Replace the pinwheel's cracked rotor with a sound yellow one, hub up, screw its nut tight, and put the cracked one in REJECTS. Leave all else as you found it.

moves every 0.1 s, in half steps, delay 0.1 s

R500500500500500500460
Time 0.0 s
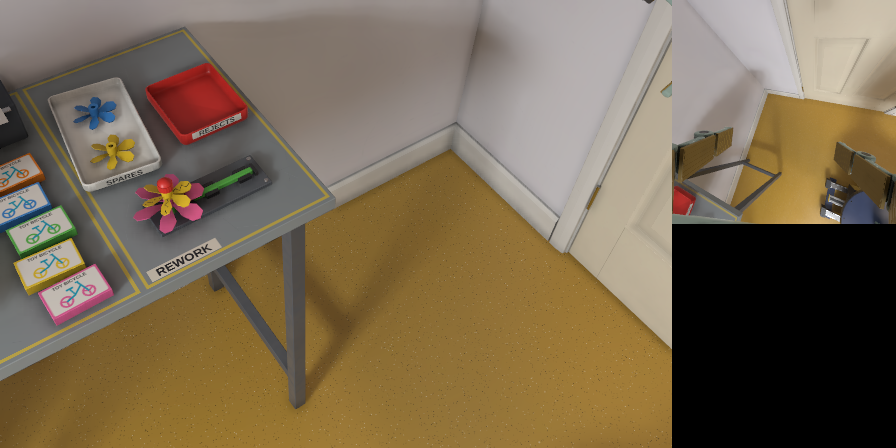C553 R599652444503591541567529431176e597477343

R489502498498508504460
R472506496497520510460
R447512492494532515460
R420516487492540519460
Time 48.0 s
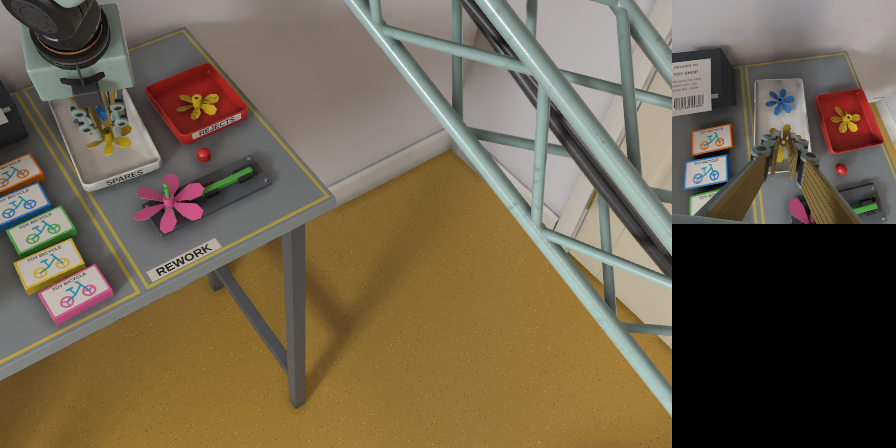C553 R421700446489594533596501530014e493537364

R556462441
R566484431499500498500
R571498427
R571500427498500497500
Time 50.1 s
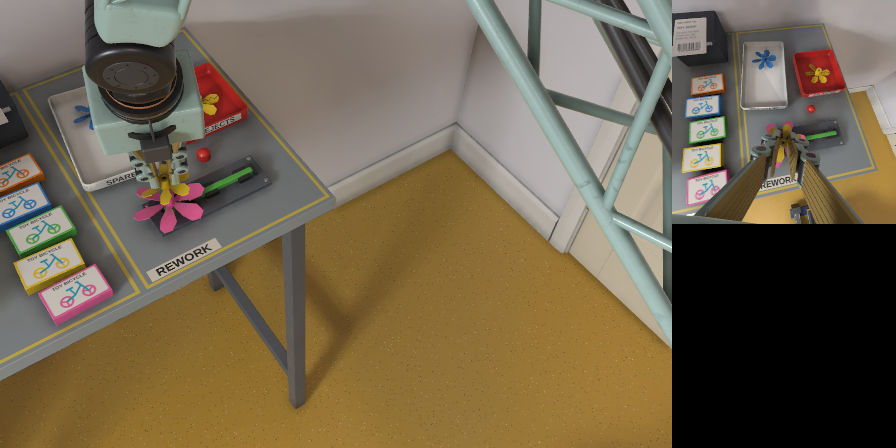C553 R448696419489594533595500530014e504516352

R500510500
R500512500
R500512500
R500510500
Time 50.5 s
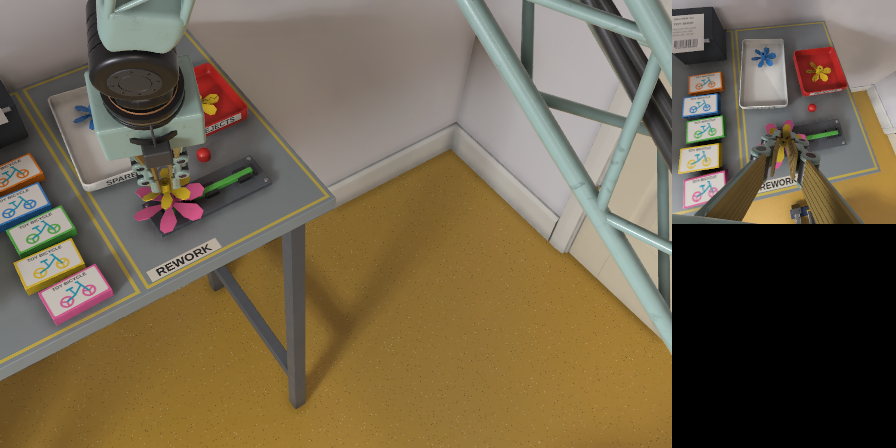C553 R448699419489594532595500530014e503517353

R500508500
R500510500
R500510500
R500508500
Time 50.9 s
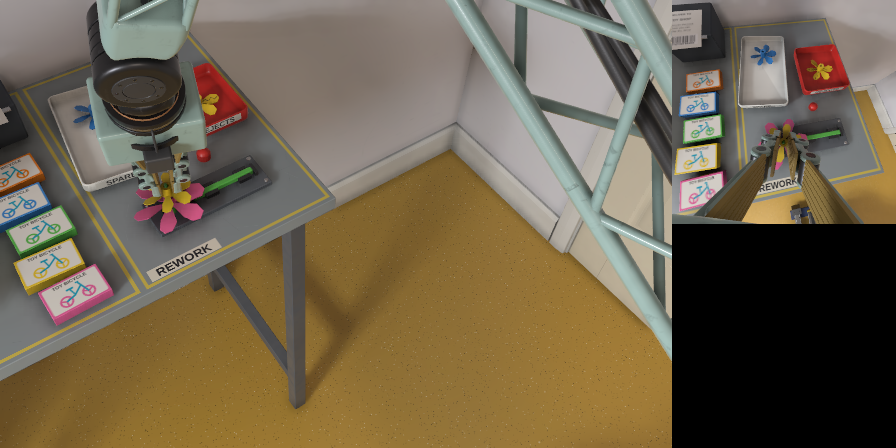C553 R448701419489594532595500530014e502519354

R500506500
hold
hold
R500500500
hold
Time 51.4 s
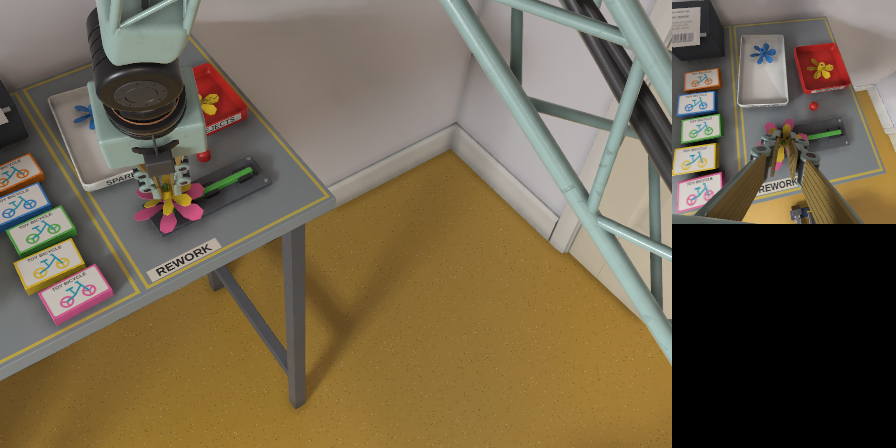C553 R448702419489594533595500530014e501520354

hold
hold
R500500500500500500517
hold
hold
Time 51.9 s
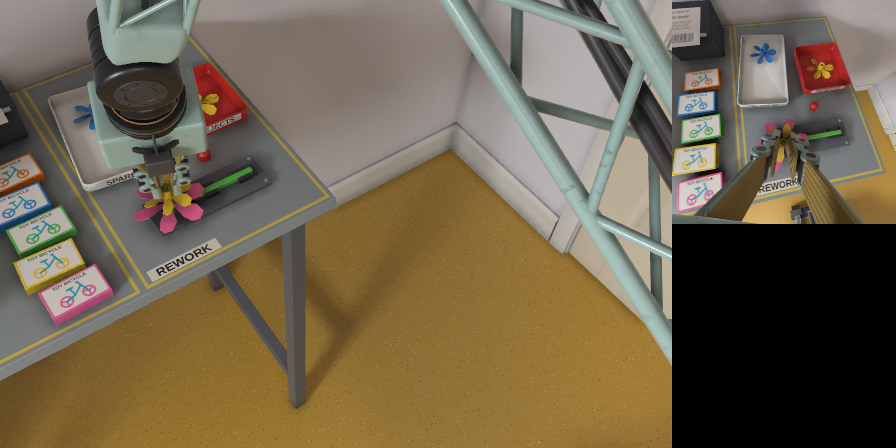C553 R448702419489594533595500530014e501520354

hold
hold
hold
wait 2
R500484500
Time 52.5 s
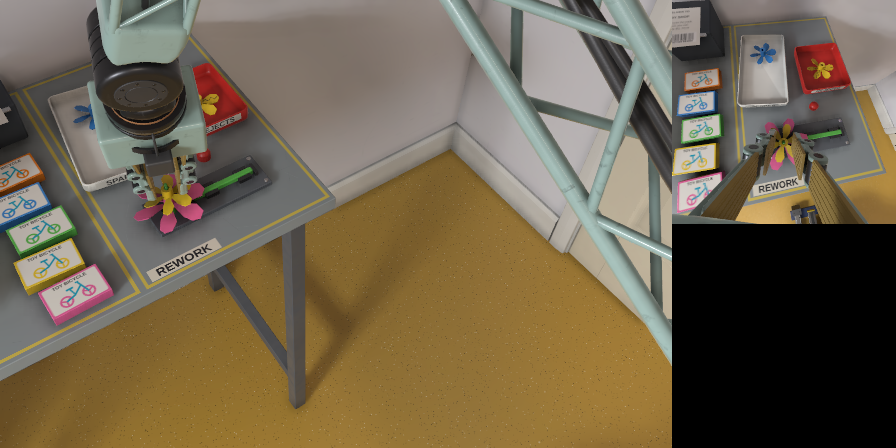C553 R448702419489594533595500530032e501520354

R500468503
R504458512497500500500
R506458525493502498500
R513472540490504497500
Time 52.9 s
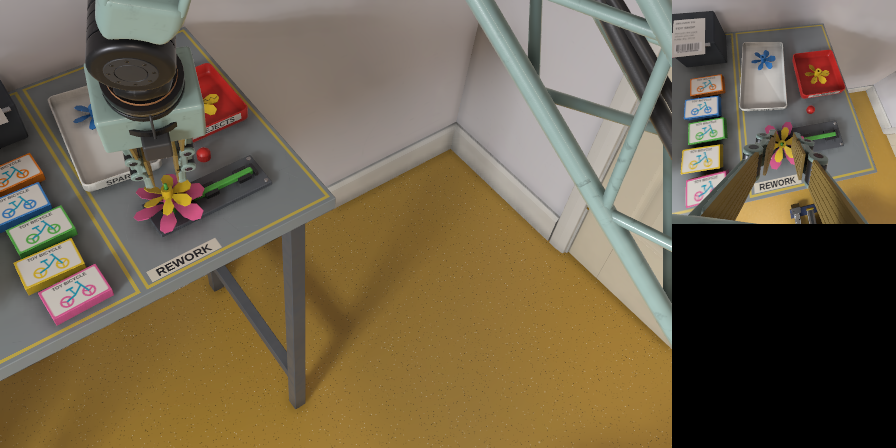C553 R448695420490594532595500530032e504516353

R514490552488506497500
R516502558486506498500
R517504567485508496500
R522506583481510494500
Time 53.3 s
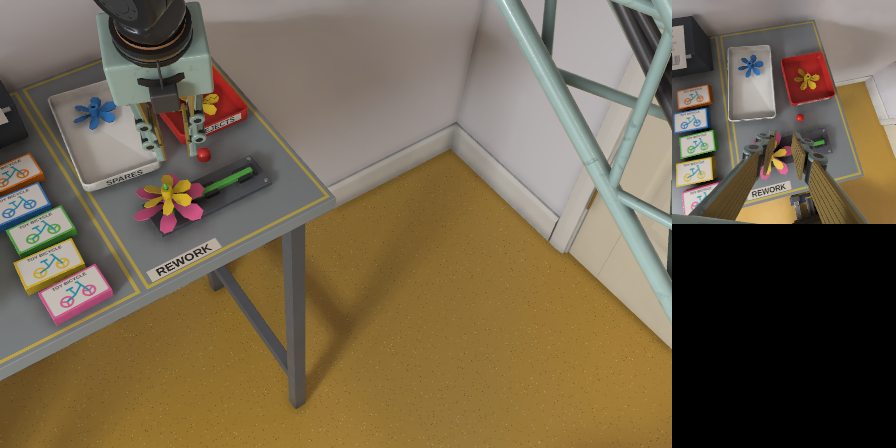C553 R451693432493597523597501526032e509517359

R522526586475508494500
R520556567474506495500
R513570540479504496500
R505562516488502497500
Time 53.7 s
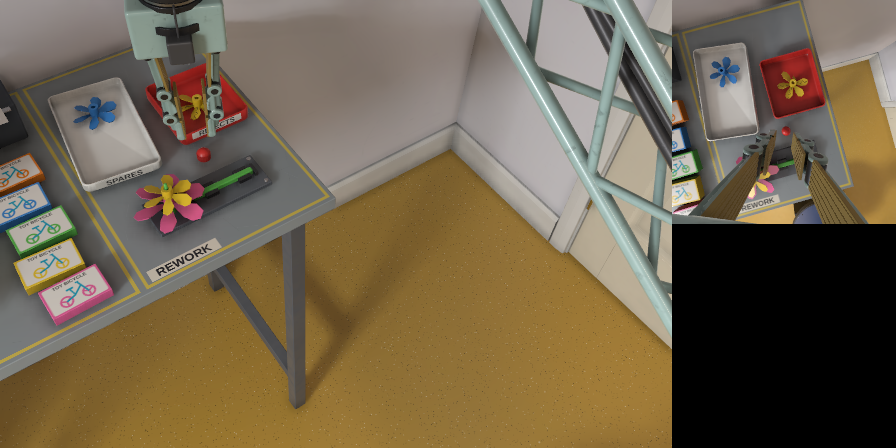C553 R455700447499600504598500520032e511531376

R501540502494500499500
hold
hold
hold
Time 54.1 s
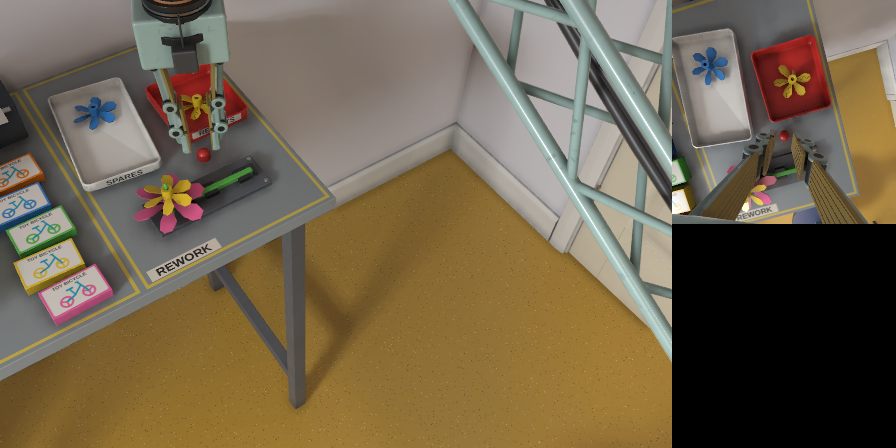C553 R456707448500600499598500520032e509541383

R500502500
hold
hold
R501508502
R501518502500502500500
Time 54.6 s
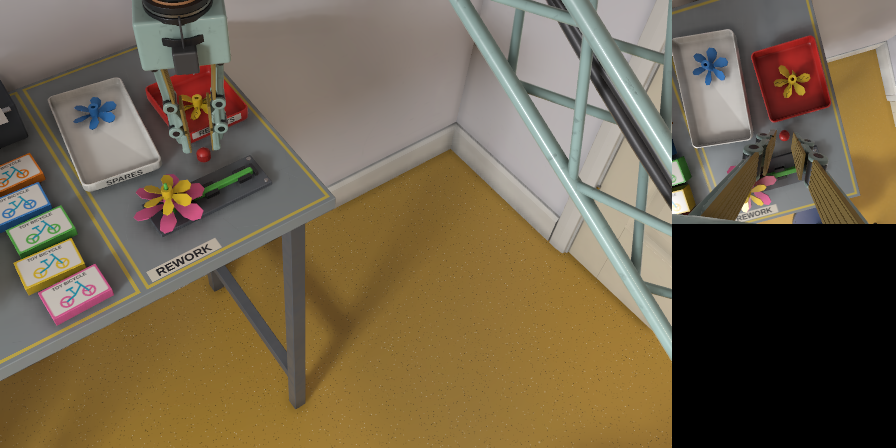C553 R456707448500600500598500520032e509540383

R501526502
R501524502
R501520502501500502500
R500518500
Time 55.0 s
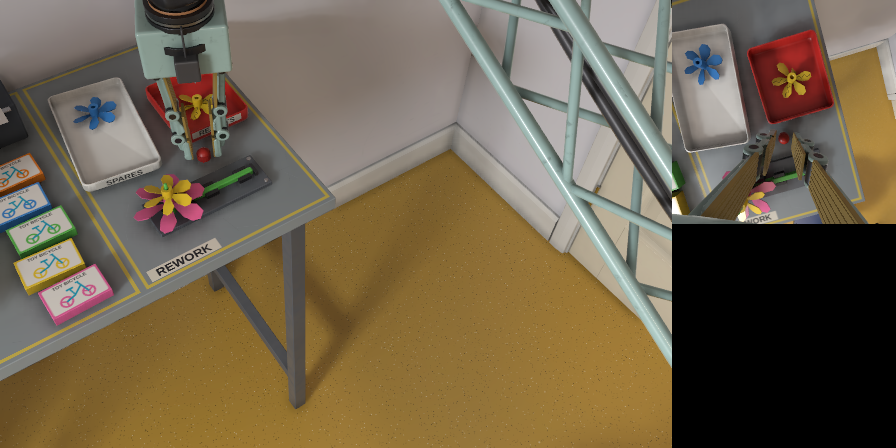C553 R456712448500600500598500519032e508543384

hold
hold
hold
R500500500500500500483
